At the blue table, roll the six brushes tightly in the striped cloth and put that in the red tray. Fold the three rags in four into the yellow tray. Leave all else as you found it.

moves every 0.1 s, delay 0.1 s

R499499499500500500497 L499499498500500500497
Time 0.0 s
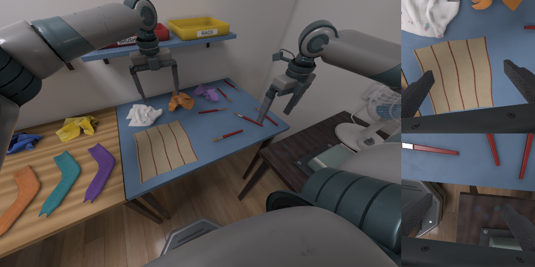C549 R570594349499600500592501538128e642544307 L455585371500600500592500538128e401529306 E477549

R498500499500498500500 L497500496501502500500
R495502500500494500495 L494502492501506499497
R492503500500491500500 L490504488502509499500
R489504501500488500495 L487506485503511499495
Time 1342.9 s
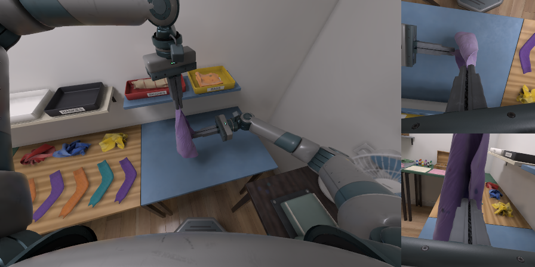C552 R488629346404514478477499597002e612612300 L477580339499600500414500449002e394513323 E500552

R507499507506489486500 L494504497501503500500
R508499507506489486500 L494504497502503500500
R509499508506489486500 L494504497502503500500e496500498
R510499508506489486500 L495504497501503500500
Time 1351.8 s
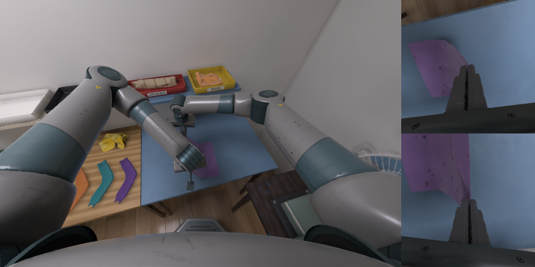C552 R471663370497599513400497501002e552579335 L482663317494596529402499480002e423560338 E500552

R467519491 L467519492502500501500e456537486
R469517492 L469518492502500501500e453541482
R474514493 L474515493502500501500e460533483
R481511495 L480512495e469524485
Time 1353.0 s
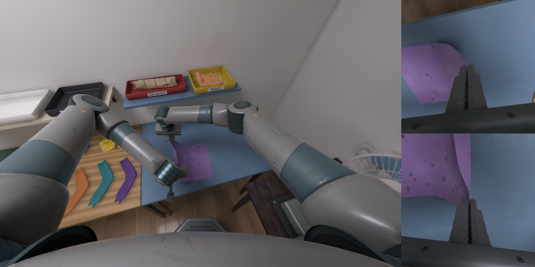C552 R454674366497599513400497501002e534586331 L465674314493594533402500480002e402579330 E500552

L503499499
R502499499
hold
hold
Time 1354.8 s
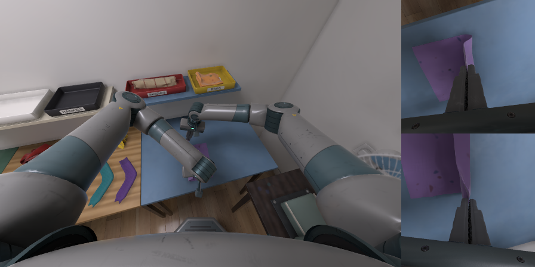C552 R478673372474596511404474500002e571588332 L487673318479591536403485483002e435580335 E500552

R523512505497500512500 L523511504500501507500
R524515505496499513500 L523515504500501508500
R524519506495499513500 L523519504500501509500
R524522505495499513500 L523521504500500509500
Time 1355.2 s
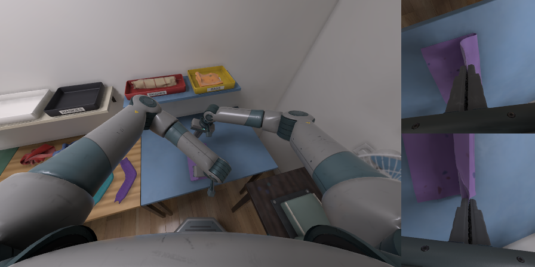C552 R486677374460591507409459501002e584594326 L495677320471588536404476483002e447583334 E500552

R520521504496499511500 L520520503499500508500
R516517503497499509500 L515517503499500506500
R509509502498499506500 L509510501
L503504500500501501500
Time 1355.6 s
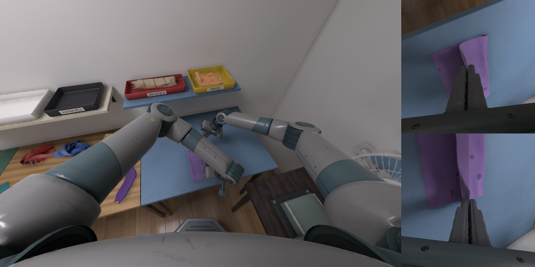C552 R494685376447585502415447502002e589602320 L502684322461585536408465484002e460589330 E500552

R499500499
hold
hold
hold
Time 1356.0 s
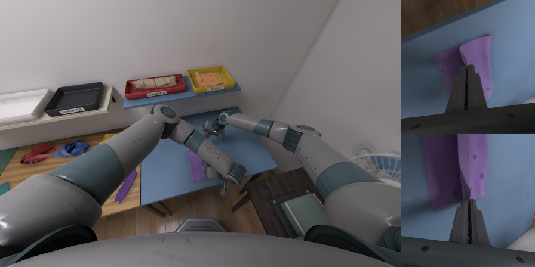C552 R496686377445583501417445503002e590603319 L504686322461585536408464484002e462589329 E500552

hold
hold
R498498499 L498499499
hold
hold
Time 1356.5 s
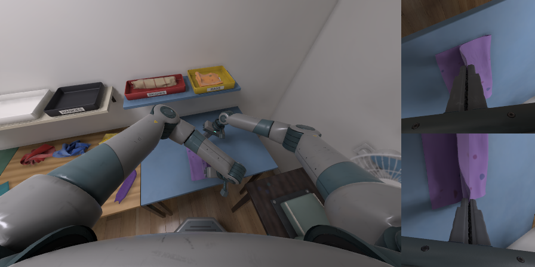C552 R495686376445583501417445503002e590603319 L504686322461585536408464484002e462589329 E500552

hold
R504506500499500502500 L503506500500500503500
R508512501497499505500 L508512501499500505500
R512518502496498507500 L512518502499500507500
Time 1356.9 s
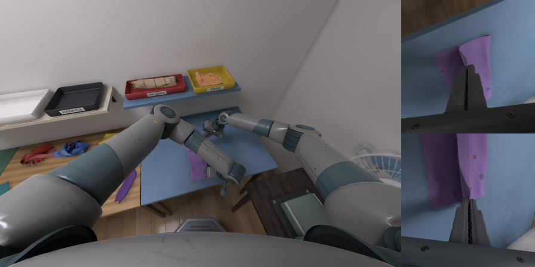C552 R496686377444583500417444503002e590604319 L504686323460584536408463484002e462590329 E500552

R513518503496498508500 L512518502499500506500
R511516503497499507500 L510516501500500505500
R507513502498500506500 L508513501500500504500e512515488
R504511500499500505500 L506510501500500503500e507515489
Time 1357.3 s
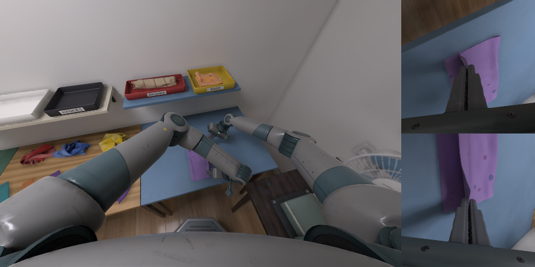C552 R500693378437577495422437504002e587610316 L508693323453581534412456485002e470595324 E500552

R504509500499500504500 L504509500499500503500e504516489
R504507500499499503500 L503506500e504512492
R503506500 L503505500500500502500
R501503499500500501500
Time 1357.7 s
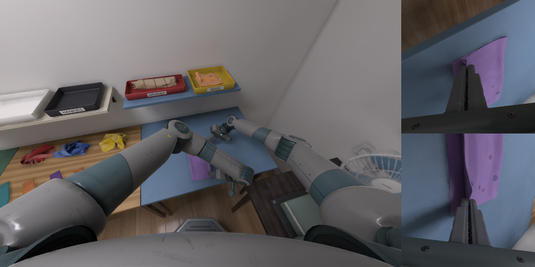C552 R502697379433574493426433505002e585614314 L510697324450580534414452485002e473600320 E500552

L500501499
hold
hold
hold
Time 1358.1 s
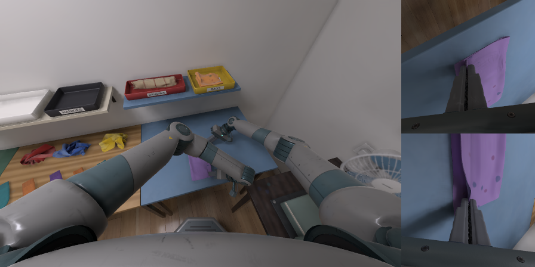C552 R503698379432573493427432505002e584614314 L510697324449579534414451485002e474601319 E500552

hold
R498498500500500500510 L497499499500500500510
R496497500500500500514 L496498499500500500514
R495496499 L495497499
R496495499 L496496498
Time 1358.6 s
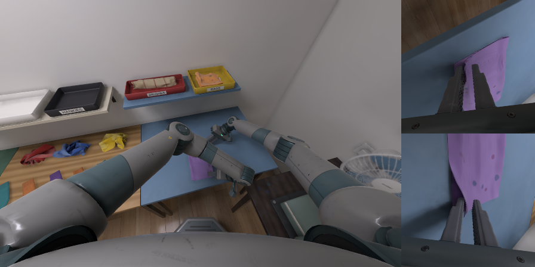C552 R502698379432573493427432505016e584614314 L510697324449579534414451485016e473601319 E500552

R500493499 L499494497
R504491500 L503492496
R509490500e507493503 L506489496
R512489500 L509488495
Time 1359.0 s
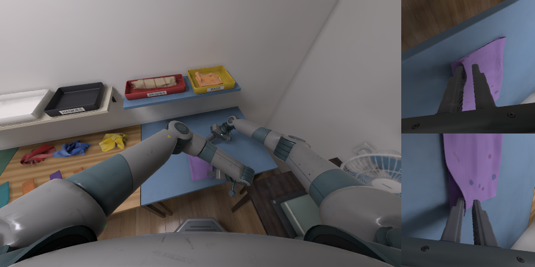C552 R502696379432573493427432505016e585614314 L510696323449579534414451485016e473600320 E500552

R512489500 L509488495
R510491500 L507490495
R505493500 L504494496
L501497498
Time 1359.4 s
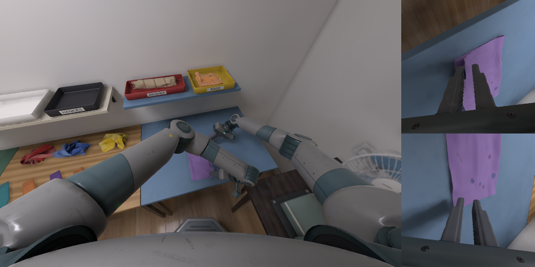C552 R506693380432573493427432505016e589611315 L513692322449579534414451485016e475599320 E500552

hold
hold
hold
R501495498500501498503 L498494501499498497503
R502492498499502496506 L497489503498495493506
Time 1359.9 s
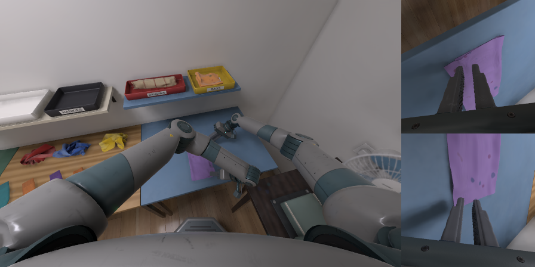C552 R507692380432573493427432505016e590611315 L513691322449579534414451485016e476599320 E500552

R503487499498503495500 L495484505497492489500
R503485499498504494503 L495482505497491487503
R504484499498505493500 L494480506496489486500
R505484499498505492503 L494480507496488486503
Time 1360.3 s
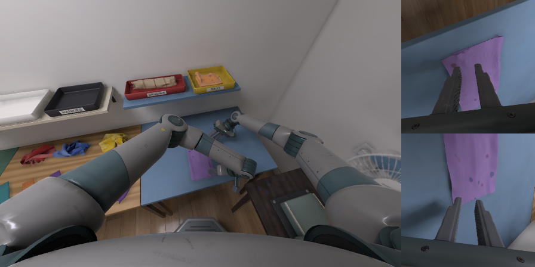C552 R508689379436576494423436509025e593607316 L512687323456585527411461479025e467595325 E500552

R504487497497505491500 L494483507496488486500
R504488497497506491500 L493487507496488487500
R503491496496506491500e499483510 L491491505496487488500
R503493497495507491504 L488495504496486488504
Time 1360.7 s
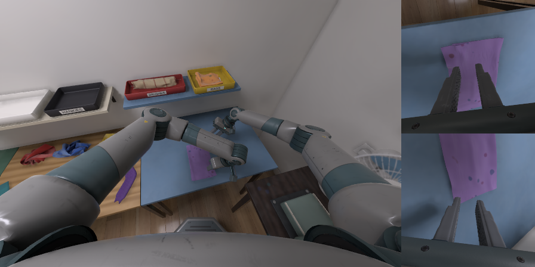C552 R510684379444583495418445516028e596601318 L511681326468593517409475467028e453592330 E500552

R503495495493507490500 L485497502496486488500
R502495494491508489500 L481498501495485488500
R502494493490509488500 L478498500495484488500
R503495492489510488504 L476497500495484488504
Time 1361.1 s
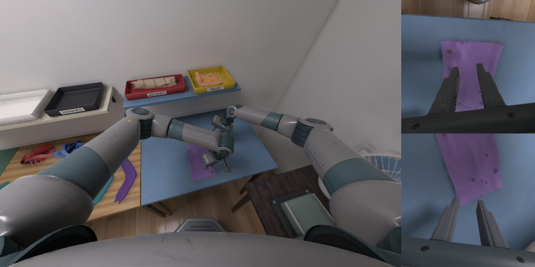C552 R511682378453588493414457528032e595596321 L506680327481598507413486452032e437593331 E500552

R503495491488510487500 L476497500495483489500
R504496491488511487500 L475498500495483489500
R504496491489511488500 L476498500495483490500
R503497490489512489503 L476498501495483490503
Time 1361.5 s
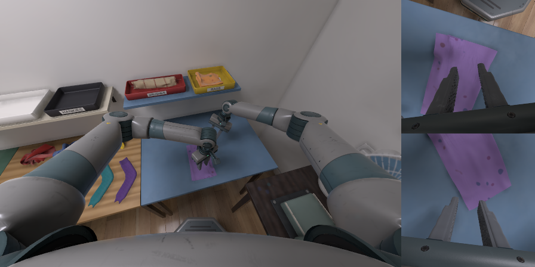C552 R513681375466593485414476544036e590591325 L498679328494600498424495436036e418595328 E500552

R503496490491512490500 L478498502496482491500
R502496490492513490500 L481499503497482492500e463502486
R503498489494513491500 L485499505498483494500
R502498489496514493500e498494503 L488499507498483496500
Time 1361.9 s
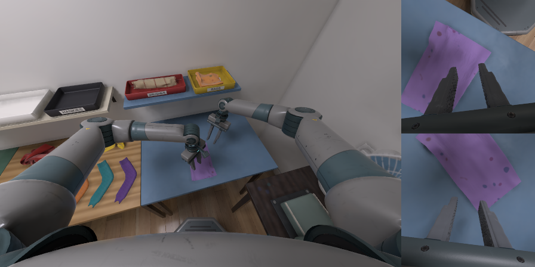C552 R514680372475594478420493559039e586589328 L490678329507600493440499420039e402597322 E500552

R501500489499515494500 L491500509499483497500
R500500488501516495504 L494500512499482498504
R498501484501517495500 L494502514500481499500
R496502481502519496500 L494503515500480499505
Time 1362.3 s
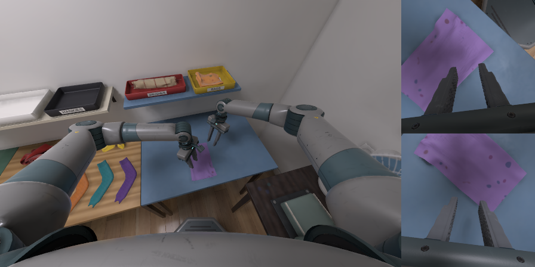C552 R514680368479596479432501573043e588587328 L486679332513599494458500409039e395598319 E500552

R493503479502520496500 L494504516500480499500
R493503478502521496500 L494505517500480499500
R491503477502521497500 L495505518500481499500
R491503477502521497503 L495506517501481499500
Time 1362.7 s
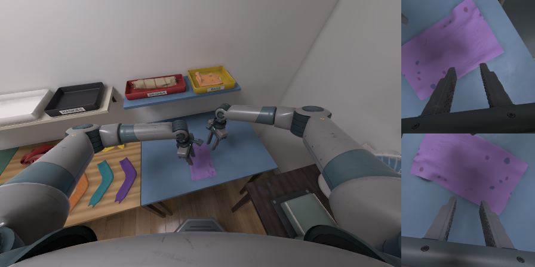C552 R512681362480597487452502588043e592587326 L484680338515599497482499402044e393600317 E500552

R492504479502520497500e503502498 L496505516501483499500
R492503481502518497500 L496505514500484499500
R494502484502515498500 L496504512500487500500
R495501487501511499500 L497503509500490500500
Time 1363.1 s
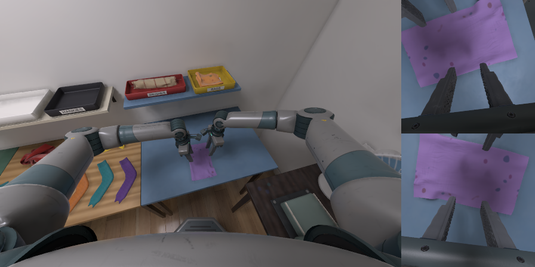C552 R509683354482598494476501597046e594588325 L482682345517599500504500400044e392602315 E500552

R498501491501507499500
R499500495
hold
hold
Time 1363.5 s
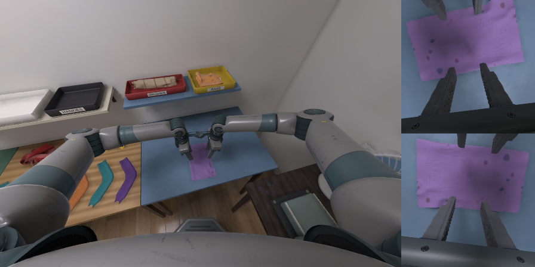C552 R508683351483598498486500599046e595589325 L482683347517599502513499401044e392603315 E500552

hold
L500499499
hold
R501499499
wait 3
R500513501500498500500 L500513499500498500503
R499527502500496500503 L501527499500496500504
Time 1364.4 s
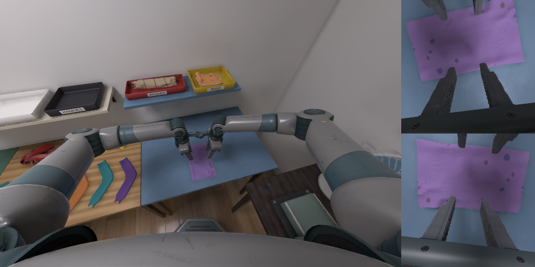C552 R508684351483598498486500599046e595589325 L482683347517599502513500401044e392603315 E500552

R499537502499496500500 L501536498500495500500
R499535502500496500500 L501535500501496500500
R499527501 L501527499
R499517500 L501518499
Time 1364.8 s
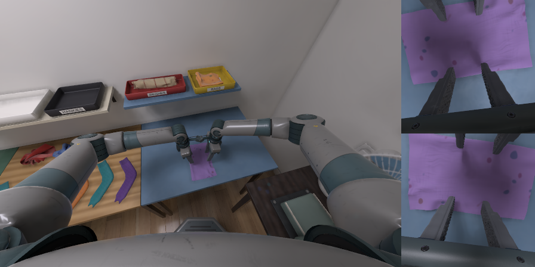C552 R508695352483598496482501598049e591595323 L482694347517599502518499402048e395609312 E500552

R500510499 L500510499
R501507499 L500507499
R500506499 L500506499
R500504499 L500504499
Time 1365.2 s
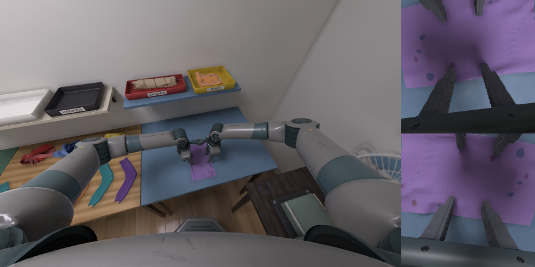C552 R508700352483598496481500598049e589598323 L482700347517599503519500402048e396612311 E500552

R500502499500500500497 L500502499
R500502499500500500496
hold
R500501498500500500503
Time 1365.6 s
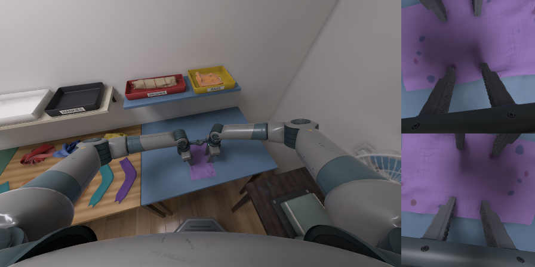C552 R508701353483598496480500598045e589599323 L482701347517599503519500402048e396612311 E500552

hold
hold
hold
hold
R501501498500500500494 L500499499500500500494
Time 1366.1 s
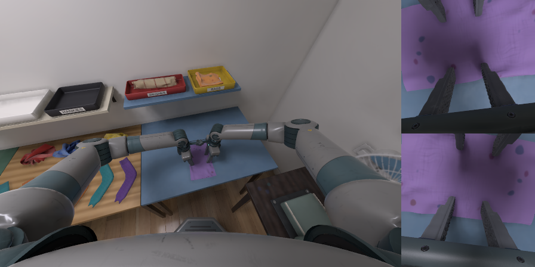C552 R508701352483598497480500598048e589599323 L482701347517599503519500402048e396612311 E500552

R501501497500500500490 L500499498500500500490
Le501497503
R501501496499500500494 L500499497500500500494
R501501496
